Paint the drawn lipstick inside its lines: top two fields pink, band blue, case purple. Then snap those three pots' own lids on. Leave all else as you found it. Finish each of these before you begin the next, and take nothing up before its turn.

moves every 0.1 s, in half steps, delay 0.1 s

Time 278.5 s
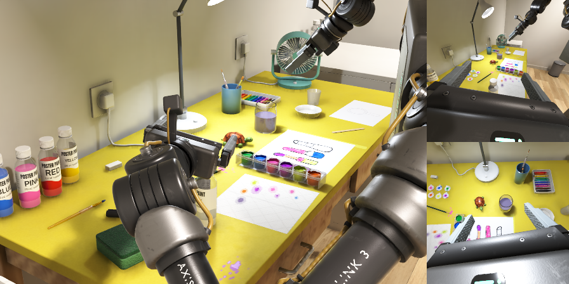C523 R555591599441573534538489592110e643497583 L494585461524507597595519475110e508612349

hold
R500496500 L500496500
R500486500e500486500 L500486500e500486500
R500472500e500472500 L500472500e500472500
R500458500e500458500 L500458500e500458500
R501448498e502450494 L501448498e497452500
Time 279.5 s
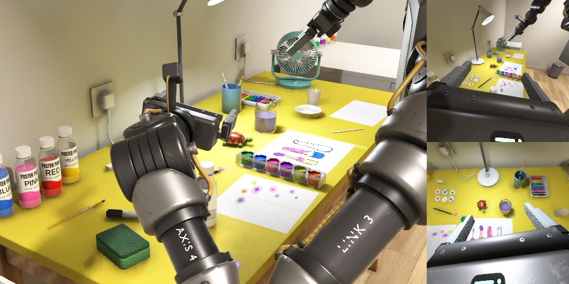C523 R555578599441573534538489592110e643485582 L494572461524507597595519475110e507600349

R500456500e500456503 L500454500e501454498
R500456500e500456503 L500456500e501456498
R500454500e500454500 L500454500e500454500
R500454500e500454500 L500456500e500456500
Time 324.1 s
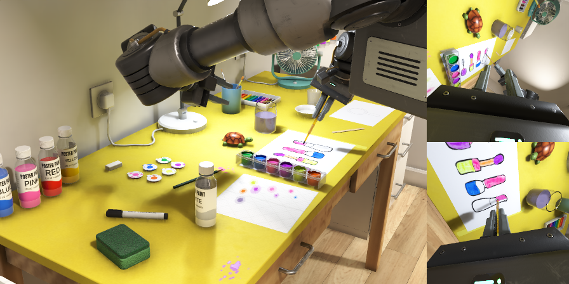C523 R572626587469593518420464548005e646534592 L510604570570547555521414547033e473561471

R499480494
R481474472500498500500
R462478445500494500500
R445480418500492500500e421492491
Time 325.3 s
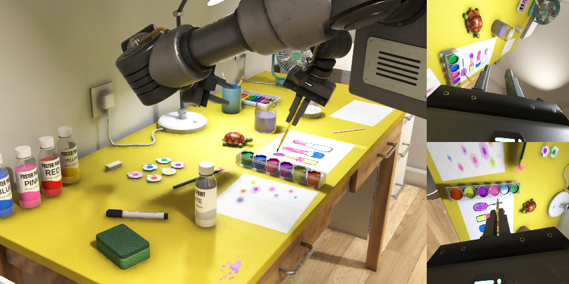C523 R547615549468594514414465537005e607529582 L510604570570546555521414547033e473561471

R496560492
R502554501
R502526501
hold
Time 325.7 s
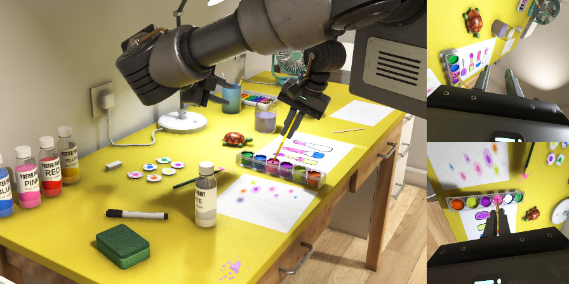C523 R545623545468594514413465536005e604535579 L510604570570547554521414547033e473561471

hold
hold
hold
hold
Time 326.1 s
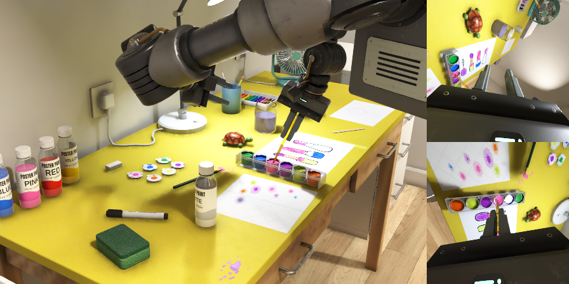C523 R545623545468594514413465536005e604536579 L510604569570546555521414547033e473561471

hold
hold
R500494500
R500464500
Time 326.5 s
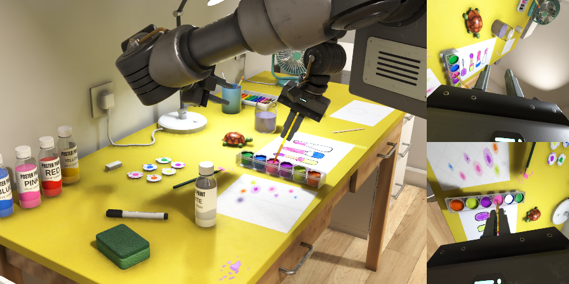C523 R545623545468594513413465536005e604536579 L510604570570547555521414547033e473561471

R502438504
R511450524500502500500
R524486550500504500500
R538514578500508500500
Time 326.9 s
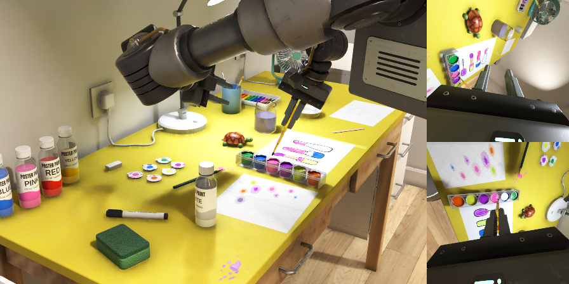C523 R545615546468594514414465536005e605529580 L509604569570546555521414547033e473560471

R542522592499508502500
R544524599500510500500e584502536
R544522599500508500500e580500528
R543520598500508500500e577502522
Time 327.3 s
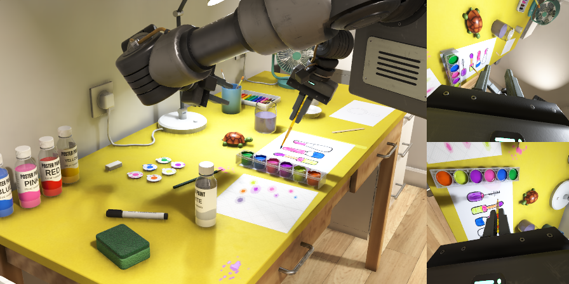C523 R553619563468594515416465541005e620530587 L510604570570547554521414547033e473561471

R543520598500508500500e579510519
R544522599500510500500e573512514
R544520596500510500500e564510510
R536518574500508500500e548504507
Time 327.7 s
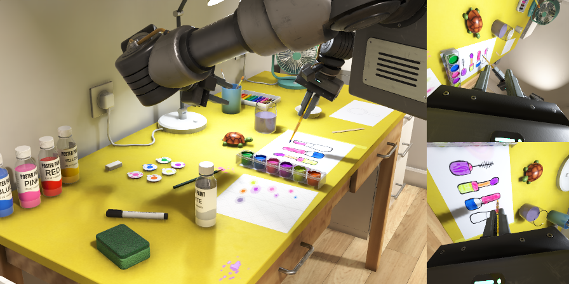C523 R561623582470594517418465546005e635532591 L509604570570547555521414547033e473561471

R523510549
R511504524
R503500510
hold
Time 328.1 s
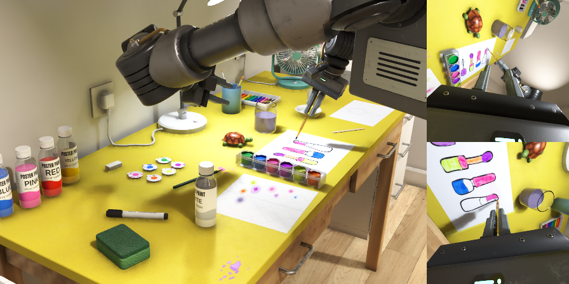C523 R567625593470594518420465548005e642532592 L510604570570547554521414547033e473561471

hold
hold
R498506499
R498512499
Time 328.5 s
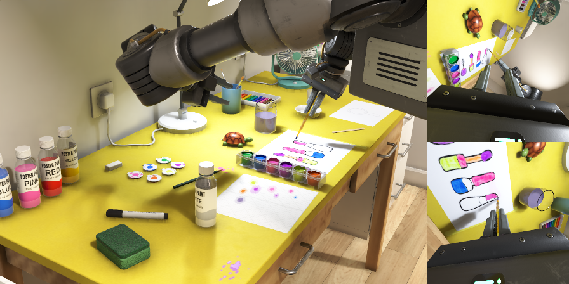C523 R567625594470594518420465548005e642532592 L510604570570547555521414547033e473561471

hold
R501504498
R505504497
R511504493
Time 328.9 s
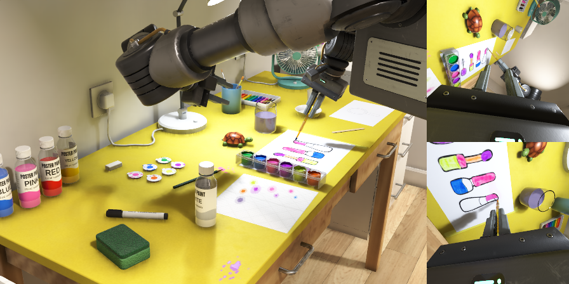C523 R567626594470594518420465548005e642533592 L510604569570547555521414547033e473561471

R517504488
R521502486
R522502485
R523502487
